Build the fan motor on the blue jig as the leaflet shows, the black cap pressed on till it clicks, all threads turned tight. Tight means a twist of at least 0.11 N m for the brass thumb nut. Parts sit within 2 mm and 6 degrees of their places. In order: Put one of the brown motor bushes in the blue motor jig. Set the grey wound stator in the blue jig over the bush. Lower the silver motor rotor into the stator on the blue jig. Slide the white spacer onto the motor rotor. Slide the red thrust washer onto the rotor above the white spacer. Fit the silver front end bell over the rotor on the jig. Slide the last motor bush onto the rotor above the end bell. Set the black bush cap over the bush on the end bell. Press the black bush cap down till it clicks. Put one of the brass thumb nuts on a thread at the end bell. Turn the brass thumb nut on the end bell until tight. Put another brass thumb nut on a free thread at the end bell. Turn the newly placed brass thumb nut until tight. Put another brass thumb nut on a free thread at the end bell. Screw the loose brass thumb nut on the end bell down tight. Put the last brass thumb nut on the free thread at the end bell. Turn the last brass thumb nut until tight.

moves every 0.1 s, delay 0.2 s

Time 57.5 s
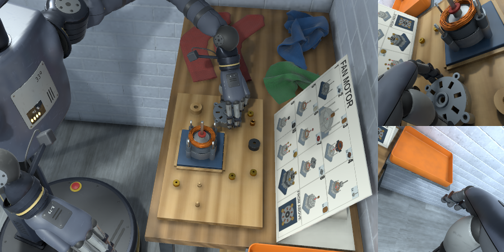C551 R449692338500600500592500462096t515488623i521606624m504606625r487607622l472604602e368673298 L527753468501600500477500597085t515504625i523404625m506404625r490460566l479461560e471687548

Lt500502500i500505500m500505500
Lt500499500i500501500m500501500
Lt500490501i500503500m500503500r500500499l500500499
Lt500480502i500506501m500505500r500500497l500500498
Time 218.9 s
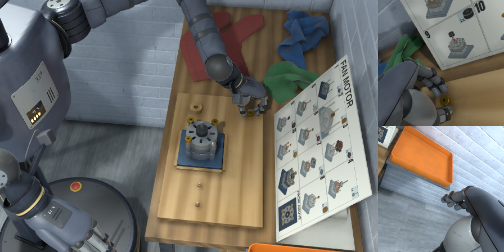C551 R449692338500600500592500462096t515488623i521606624m504606625r487607622l472604602e368673298 L545754470501600499403500474022t515470624i524433625m506433625r490460565l479461559e488674531

Li500505500
Lm500505500
Lt500497500i500505500m500505500
Lt500497500i500505500m500505500
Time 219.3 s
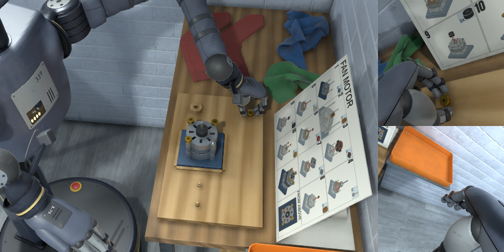C551 R449692338500600500592500462096t515488623i521606624m504606625r487607622l472604602e368673298 L545754470501600499403500474019t515470624i524436625m506436625r490460566l479461560e488674531

Li500505500m500505500
Lt500501500i500505500m500505500
Lt500499500i500501500m500501500
Lt500493498i499502499m500501499r500500499l500500499
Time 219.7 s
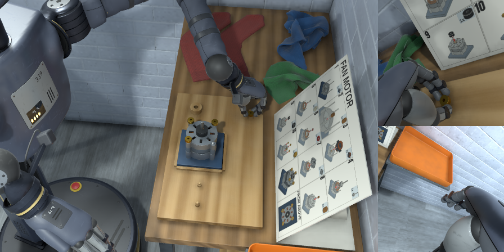C551 R449692338500600500592500462096t515488623i521606624m504606625r487607622l472604602e368673298 L545754470501600499403500474013t515468624i524440626m506441625r490460566l479461560e488674531

Lt501487496i499502498m500502498r500500497l500500497
Li499504498m500504497
Lt501489497i499506498m500506497r500500497
Lt501491498r500500497l501499498
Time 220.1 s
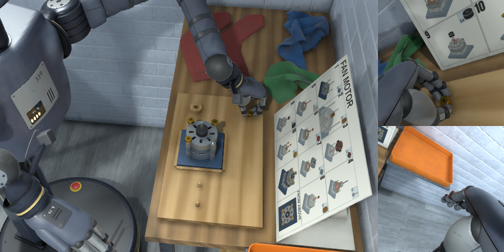C551 R449692338500600500592500462096t515488623i521606624m504606625r487607622l472604602e368673298 L545754470501600499403500474011t515467624i524441625m506441625r490460565l479461559e488674531

Lm499506498l501499498
Lt501490497m499505498r500500497l501499498
L499498500t501489497r500500497l500500498
L499490500
